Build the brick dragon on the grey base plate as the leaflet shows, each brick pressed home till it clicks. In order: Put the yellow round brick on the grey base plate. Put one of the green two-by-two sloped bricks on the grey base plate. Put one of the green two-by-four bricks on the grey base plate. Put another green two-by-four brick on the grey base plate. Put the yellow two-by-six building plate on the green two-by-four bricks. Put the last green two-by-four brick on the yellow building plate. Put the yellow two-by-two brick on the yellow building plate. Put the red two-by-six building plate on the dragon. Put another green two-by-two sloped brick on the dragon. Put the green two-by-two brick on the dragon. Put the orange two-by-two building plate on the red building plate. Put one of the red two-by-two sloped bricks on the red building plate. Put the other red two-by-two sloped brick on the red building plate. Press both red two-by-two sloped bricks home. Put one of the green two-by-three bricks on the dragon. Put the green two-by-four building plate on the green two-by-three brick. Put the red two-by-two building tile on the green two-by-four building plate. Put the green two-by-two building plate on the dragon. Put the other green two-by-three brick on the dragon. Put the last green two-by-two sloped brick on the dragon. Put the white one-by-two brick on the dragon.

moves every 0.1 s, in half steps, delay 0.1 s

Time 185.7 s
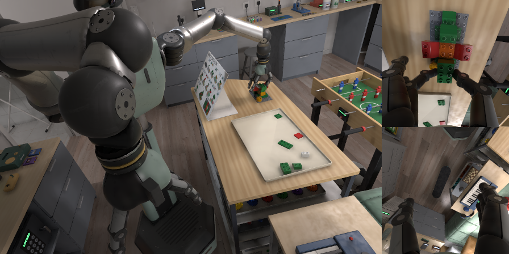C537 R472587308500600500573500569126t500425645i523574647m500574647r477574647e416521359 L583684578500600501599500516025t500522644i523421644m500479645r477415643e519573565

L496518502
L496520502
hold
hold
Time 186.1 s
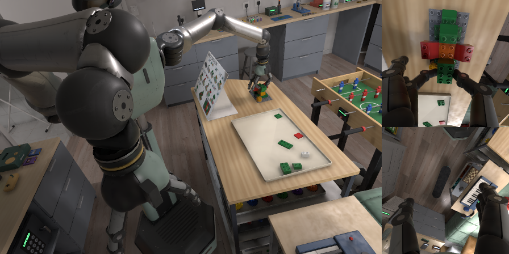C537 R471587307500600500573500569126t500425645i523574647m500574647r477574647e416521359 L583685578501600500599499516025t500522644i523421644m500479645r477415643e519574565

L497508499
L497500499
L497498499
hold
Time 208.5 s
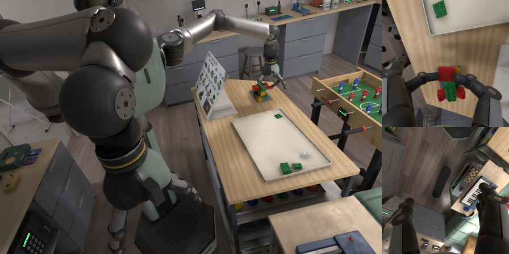C537 R472587308500600500573500569126t500425645i523574647m500574647r477574647e416521359 L586677560500600500400500501025t500523629i523418643m500481631r477409638e519574565

L487512552502480499500
L493522526502490499500
L496516509
hold
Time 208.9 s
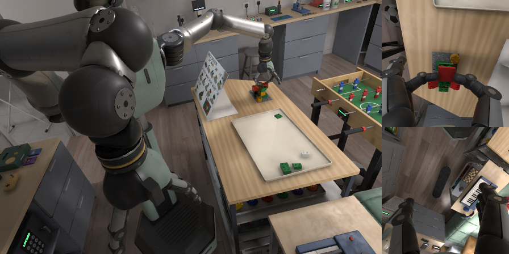C537 R472587308500600500573500569126t500425645i523574647m500574647r477574647e416521359 L584680572500600500401500484025t500524629i523418643m500481631r477409638e517574566

hold
hold
hold
hold
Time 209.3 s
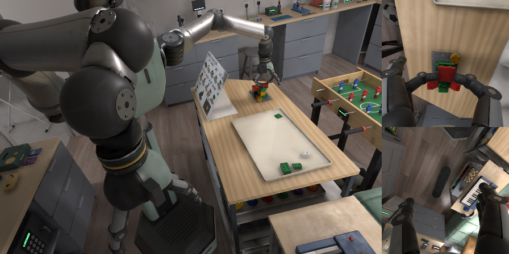C537 R472587308500600500573500569126t500425645i523574647m500574647r477574647e416521359 L584680573500600500401500484025t500524629i523418643m500481631r477409638e517574567

L499504498
L500508500
L498508501501498497500
L496506502
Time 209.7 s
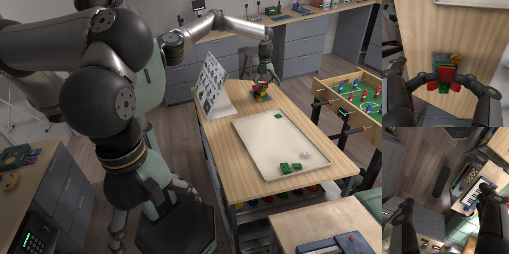C537 R472587308500600500573500569126t500425645i523574647m500574647r477574647e416521359 L584681572500600500401500484025t500524629i523418643m500481631r477409638e518574566

L496502500
hold
hold
L496506502
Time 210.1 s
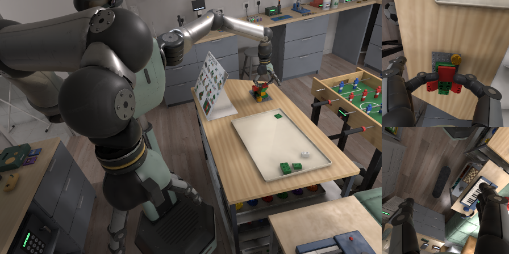C537 R472587308500600500573500569126t500425645i523574647m500574647r477574647e416521359 L584682573501600501401501483025t500523629i523418643m500481631r477409638e517574567

L497510504502500499500
L496512505
L497514506
hold
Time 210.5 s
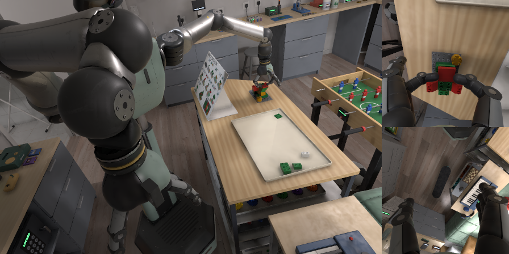C537 R472587307500600500573500569126t500425645i523574647m500574647r477574647e416521359 L584683573502600501401502483026t500523628i523418643m500480630r477409638e518575566

hold
L497504504
L498498501
hold
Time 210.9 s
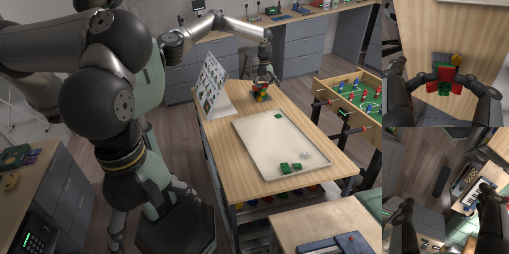C537 R472587308500600500573500569126t500425645i523574647m500574647r477574647e416521359 L584683573501600501401502483026t500524628i523418643m500480630r477409638e518575566

hold
hold
L496498500t500497500m500505499
Lt500499500m500502500
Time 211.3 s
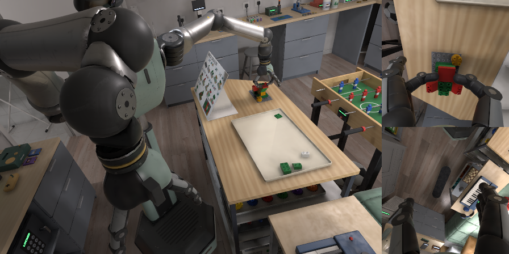C537 R472587308500600500573500569126t500425645i523574647m500574647r477574647e416521359 L584683573501600501401502483025t500524629i523418643m500481630r477409638e517575566

Lt500501500m500500499
Lm500499500
Lt500502500
Lt500502500m500498500
L497496499t500504500m500496500
L497492499500502500500t500506500i500493496m500491500r500496497
L498476496500504500500t500505500i500486492m500493500r500493495
